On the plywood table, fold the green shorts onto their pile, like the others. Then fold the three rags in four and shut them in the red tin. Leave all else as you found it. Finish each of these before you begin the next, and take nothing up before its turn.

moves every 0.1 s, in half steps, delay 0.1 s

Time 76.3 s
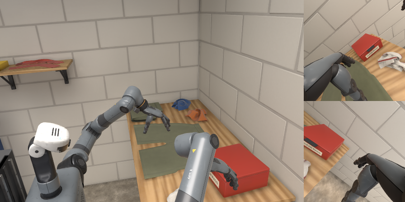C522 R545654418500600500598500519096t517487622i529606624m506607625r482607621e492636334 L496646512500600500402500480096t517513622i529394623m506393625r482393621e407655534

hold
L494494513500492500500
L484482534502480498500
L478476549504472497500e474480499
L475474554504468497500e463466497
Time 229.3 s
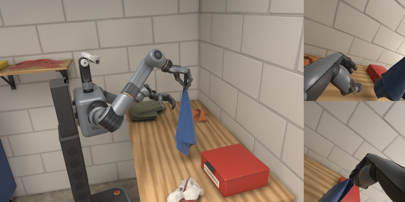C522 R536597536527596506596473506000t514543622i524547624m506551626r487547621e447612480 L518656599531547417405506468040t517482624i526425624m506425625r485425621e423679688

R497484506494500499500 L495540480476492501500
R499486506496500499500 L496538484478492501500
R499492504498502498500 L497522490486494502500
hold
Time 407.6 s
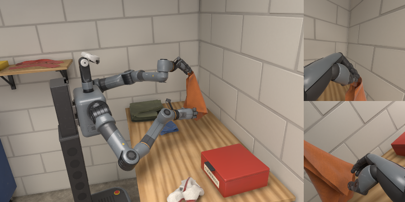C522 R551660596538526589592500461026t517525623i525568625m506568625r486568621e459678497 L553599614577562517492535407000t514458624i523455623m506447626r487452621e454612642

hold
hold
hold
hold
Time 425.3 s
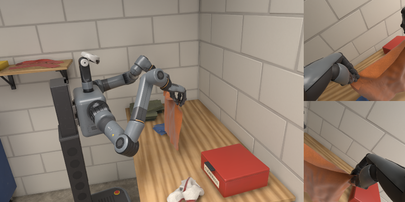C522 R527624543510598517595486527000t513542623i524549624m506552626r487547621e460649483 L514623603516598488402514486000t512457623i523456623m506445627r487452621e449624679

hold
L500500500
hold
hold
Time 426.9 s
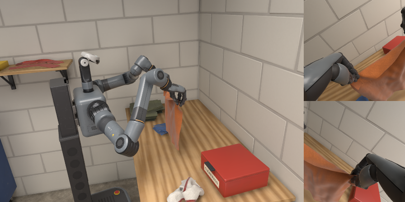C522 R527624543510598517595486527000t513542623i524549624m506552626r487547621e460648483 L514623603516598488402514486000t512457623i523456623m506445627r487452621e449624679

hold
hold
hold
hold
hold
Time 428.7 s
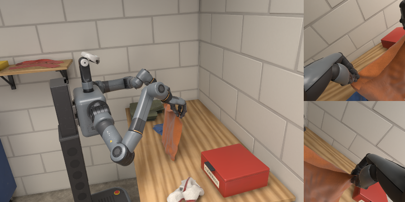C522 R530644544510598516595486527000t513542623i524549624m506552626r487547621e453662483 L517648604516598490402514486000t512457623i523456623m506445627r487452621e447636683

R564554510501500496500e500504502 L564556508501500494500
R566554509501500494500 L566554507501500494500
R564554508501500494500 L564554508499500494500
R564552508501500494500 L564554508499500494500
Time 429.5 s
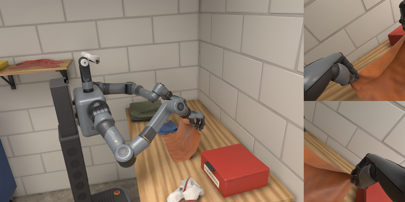C522 R556667548517597517594478527000t513542623i524549624m506552626r487547621e458666488 L544671607523597491403522487000t512457623i523456622m506445627r487452621e449645676

R556544509503500492500 L555546507501500492500e507516475
R549544507503500490500 L547544506501500492500
R508532499503500490500 L506530501501500490500
R462518491503500490500 L463518493501498490500
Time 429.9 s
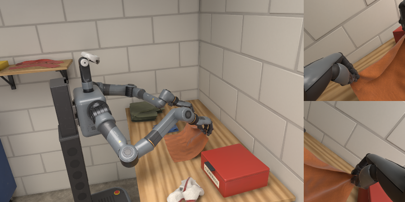C522 R567677549523595519592472527000t513542623i524549624m506552626r487547621e459671491 L554680609529596492405528487000t512457623i523456622m506445627r487452621e450649672

R436508488503502490500 L438510490501498490500
R434510489503502490500 L434510491501500490500
R438520490503500492500 L440520490501500490500e478524529
R440528490503498492500 L448528491501500492500e479522523
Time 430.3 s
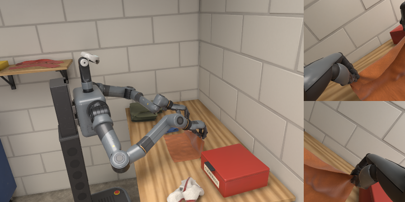C522 R555679547531593521590465525000t513542623i524549624m506552626r487547621e444677487 L542683607536593493407535487000t512457623i523456622m506445627r487452621e445655679

R438532488503500492500 L446532491501500492500e478526519
R440528488501500492500 L448528491501500492500
R461518493 L467516494
R488506498 L490506497
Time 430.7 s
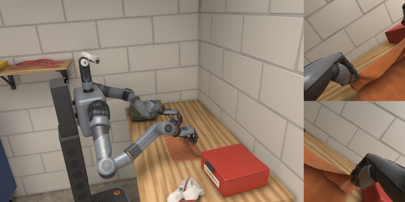C522 R542686544536591522588459525000t513542623i524548624m506552626r487547621e429681486 L531689605542591494410541487000t512457623i523456622m506445627r487452621e441660682

hold
hold
hold
hold
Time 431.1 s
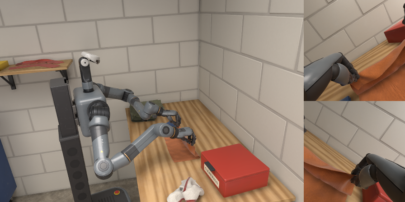C522 R542686544536591522588459525000t513542623i524548624m506552626r487547621e429681486 L531689605542591494409541487000t512457623i523456622m506445627r487452621e441660682

hold
hold
hold
R496502501 L496500501500500498500
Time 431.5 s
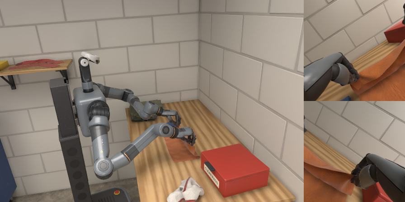C522 R542686544536591522588459525000t513542623i524548624m506552626r487547621e429681486 L531689605542591494409541487000t512457623i523456622m506445627r487452621e441660682

R477512497500496502500 L478508499501500496500
R455524492501492504500 L457518498501500496500
R442528490499490504500 L447522495501500496500
R442528490499490504500 L445524495501500496500e480518515
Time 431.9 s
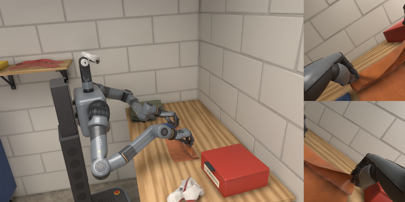C522 R536690543533591524588461529000t513542623i524548624m506552626r487547621e420680484 L525692604544590494411543488000t512457623i523456622m506445627r487452621e438663684

R450530491499492504500 L453524498e483514512
R457532492499492504500 L462526499e483516510
R461532493499490504500 L464526499e485516508
R461532493497490504500 L464526499e485514506
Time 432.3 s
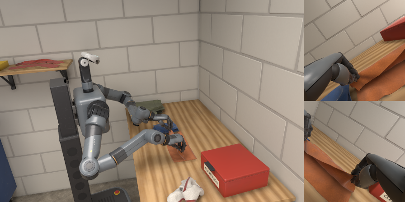C522 R525696541529592525586464535000t513542623i524548624m506552626r487547621e410676482 L515697604545589494411544488000t512456623i523456622m506445627r487452621e434667687

R463534495497490506500 L474524499499500504500e489510506
R467534498497490508500 L486522502499500508500
R482530500495494509500 L507524505500498518500
R494524503491500507500 L525524507499498526500
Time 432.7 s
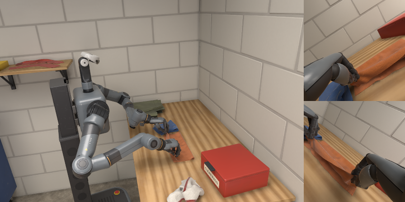C522 R517703541523594524585469541000t513542623i524548624m506552626r487547621e405672480 L510703604541591494409540487000t512456623i523456622m506444627r487452621e433668687

R504518503491502507500 L531522506500500528500
R508514501493500505500 L529518508501500526500
R506506501494500503500 L517510506500498516500
R502502500 Lm500519490
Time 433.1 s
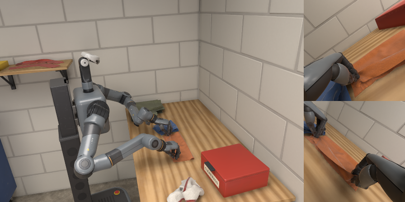C522 R518707541519596519587475543000t513542622i524548624m506552626r487547621e409673481 L516707605523597495403522487000t512456623i523456622m506444627r487452621e436666684

L500500502500500500500
hold
hold
hold
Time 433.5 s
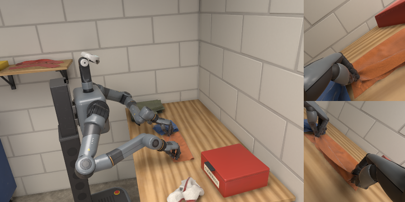C522 R518707541518597518587475542000t513542622i524548624m506552626r487547621e409674481 L516707605522597494403521487000t512456623i523456622m506444627r487452621e436666684

Rt509534481i498479489m500485492r500501500 L498504500501500508500t510464479i499516491m500517491r500499500
R498500500500500502500t506519491i499492495m500496495r499508501 L496506499502500516500t507481491i500501499m500507495r499492501
R496500501497500506500t504494500i501511501m500510498r499516501 L494506499503500520500t505507499i501484502m500491498r499486501
R498500498493500511500t504482501i502516500m500517498r498519501 L494504497501498520500t503521501i502478502m500487499r498483500e515484492
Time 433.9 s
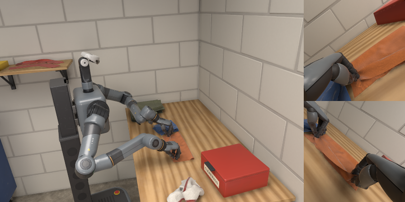C522 R517707541516597517588478542000t513543622i524552624m506556625r487555622e409673480 L515708605512599495402512487000t513455622i524451624m506441627r487446622e438665683

R496500499495498509500t504478502i502521500m500515499r499512499 L492502497500500514500t503524501i502480501m500488497r499489499
R494500499m500510500r499509499 L490500497501500506500t502518501i502482500m500491498r499491499
R492498499500500502500t500494500i501507500m500503500 L488500498t501507500i501487499r499494500
R490496499 L490500497i501491499m500500501
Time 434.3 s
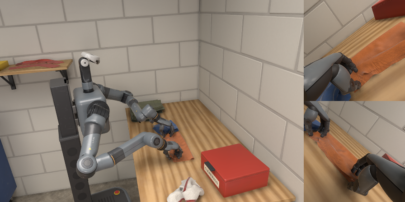C522 R516707541512598515588482543033t517522624i526571624m506571624r485569621e411672479 L513709605506600496401505486033t517477623i526428624m506428624r486432621e439663682

R490494499t500501500 L494498499i500499501m500502501
R492492499 L496496499t500496500i500499501m500499501
R492486499 L496488499t501487498i500504500m500500499
R496474499 L496476499t500499500i500502500m500501500
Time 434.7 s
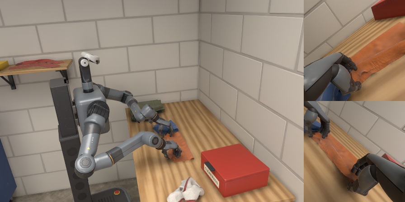C522 R514705540512598516589482543031t517523623i526570624m506571624r485570621e409671479 L512708604506600496401506486030t517473623i526426625m506428625r485430621e439663683

R503458496 L499456494t500499500r500502500
R513446494500498500500 L503442490500502500500t500507501i500503500r500499500
R530446498498490500500 L505444477500510498500r500499500
R543448504496482501500 L508452469501520496500i500502500
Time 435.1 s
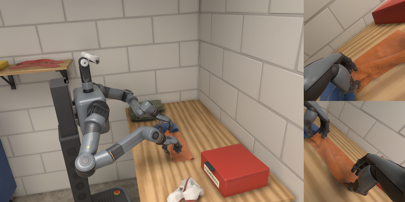C522 R517695540511598515587483546031t517523624i526570624m506571624r485570621e414667476 L512697602507600495401506489029t517475623i526429624m506430625r485430621e441660682

R549450507494476503500 L511456464501524494500t500501500
R549448507494476503500 L511458464499524494500e515472492
R547448508496476503500 L511458464499524494500
R545448508496476503500 L509456462499524494500
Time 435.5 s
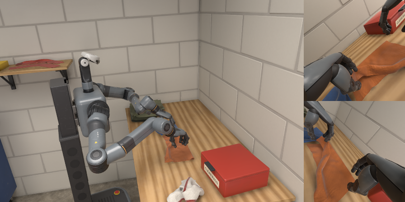C522 R528684541507599513578486561031t517523624i526570624m506571624r485570621e431659474 L515688594510599494401510507030t517476623i526430624m506430625r485430621e445654680

R547450508496476501500 L509456462499524494500
R545452508496478501500 L510460466499524494500
R529470506498486500500 L507476479
R508488503 L501490494498504498500
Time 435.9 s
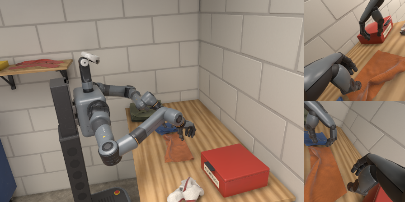C522 R537675542504599511568489573031t517523624i526570624m506571624r485570621e444651476 L517680587513599492403514522030t517476623i526430624m506430625r485429621e447651677

R498498500500500500500
L498500500
L500502500500500500500
hold
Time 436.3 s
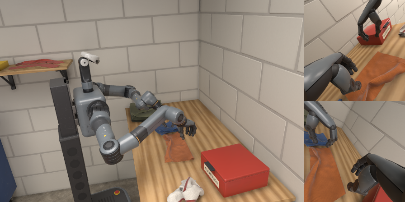C522 R536675542504599511568489573031t517523624i526570624m506571624r485570621e444651476 L516680587513599492404514522030t517476623i526430624m506430625r485429621e447651677

L500500500
hold
R496504501 L498502502500502500500r500501500
R476520501496494501500 L496514519502512502500t500496500i500502500m500502500
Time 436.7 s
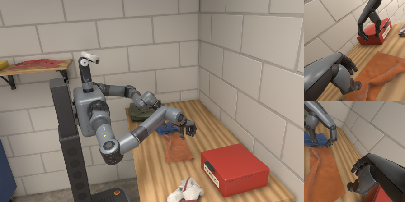C522 R536675542504599511568489573031t517523624i526570624m506571624r485570621e444651475 L516680587513599492404514523030t517476623i526430624m506430625r485430621e447651678

R454536502494486501500 L493528535505520505500t500499500i500501500m500501500
R444544503494484501500 L489534542505524505500t500496499i500502499m500502499
R442546504492484501500 L487534542505526505500t500501500i500500501m500499500
R442546504492482503500e465508493 L489536542507526507500i500499500m500499500
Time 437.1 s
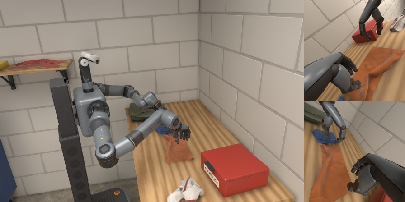C522 R525684543502600507560493580031t517523624i526570624m506571624r485570621e436656474 L514687595508599493409510539025t517473623i525432624m506432624r485430621e442652686

R444546503494482503500 L491536540507524505500e480488533
R456546500496488501500 L494534529504518503500e483496524
R467544496496492501500 L496532519502514502500e488504514
R473544494498494500500 L498532512500510500500
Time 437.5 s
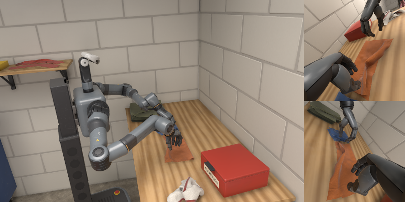C522 R515694543501600504551496586031t517523624i526570624m506571624r485570621e429658473 L513694601504600496415506553028t517475623i526431624m506431625r485430621e438651691

R475546493498494500500 L497532510500508498500
R475546495498494500500 L497532510502508498500
R475540495498494500500 L497530510502508500500
R484524498 L499520506
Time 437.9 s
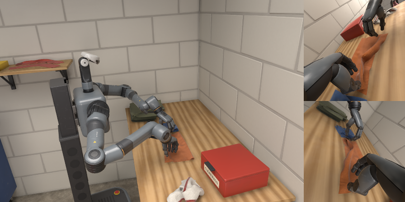C522 R510703542501600502548497588031t517523624i526570624m506571624r485570621e423660474 L512701604505600497419506558028t517475623i526431624m506431625r485430621e436654692

L500506502500502500500
L500500500
hold
R500502498 L498502500
R498514498 L498516500
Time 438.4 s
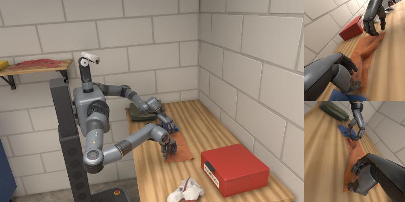C522 R509704541501600502547498588031t517523624i526570624m506571624r485570621e422660474 L512702604505600497419506559028t517475623i526431624m506431625r485430621e436654692

R497526496 L498530500
R498526498 L498530500
R500520500 L498524500
R500510500 L500512500
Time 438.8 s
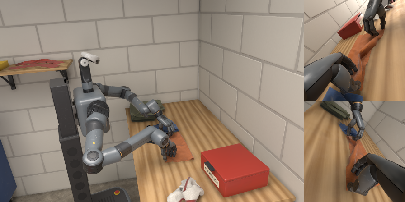C522 R509709541501600502547497588031t517523623i526570624m506571624r485570621e422661474 L512708604505600497419506559028t517475623i526431624m506431625r485430621e435657692

hold
Rt500503500i500499500r500496500
Rt500507499i500497500m500498500r500495500
Rt500512498i500494499m500497499
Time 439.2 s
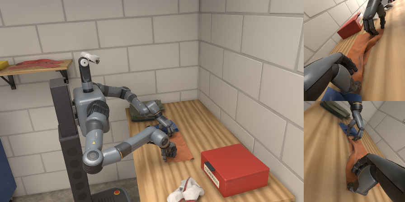C522 R509709541501600502547498588029t517525623i526569624m506570624r486567621e422661474 L512708604505600497419506559028t517475623i526431624m506431625r485430621e435658692

Rt500510498r500497500 L500500500
Rt500504500m500498500r500498500
Rt501503499i500498500m500497500r500498500 Lt500498500i500501500m500503500r500503500
Rt502515495i499491498m500494499r500498500 Lt500496500i500504500m500505500r500505500
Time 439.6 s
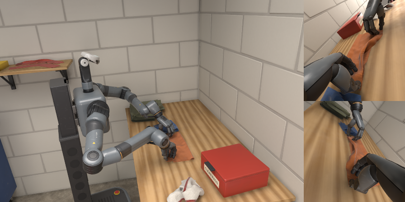C522 R509710541501600502547498588016t517533622i525564623m506567624r486564621e422661474 L512708604505600497419506559027t517475623i526431624m506431625r485431621e435658692

Rt504528488i499483495m500490497r500498500
Rt504529485i499482493m500489496r500497500 Lt500497500i500504500m500505500r500505500
Rt503520489i499486494m500491497r500496500 Lt500497500i500504500m500505500r500505500
Rt503517491i499485494m500494499r500496500 Lt500497500i500504500m500505500r500505500
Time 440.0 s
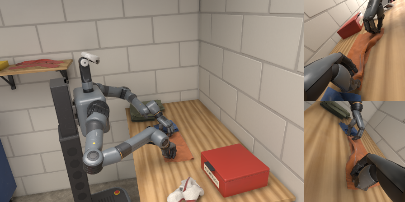C522 R509710541501600502547498588000t518550616i524557622m506556621r486561621e421662474 L512709604505600497419506559018t517471623i525435624m506437625r486437621e435658692

Rt499485508i500503503m500503504r500495500 Lt500497500i500504500m500505500r500505500
Rt499488508i500502503m500502504r501494500 Lt500497500i500504500m500505500r500505500
Rt499491506i500500502m500500503r501494500 Lt500496500i500504500m500505500r500505500
Rt500500502i500497501m500496501r501494500 Li500504500m500506499r500505500
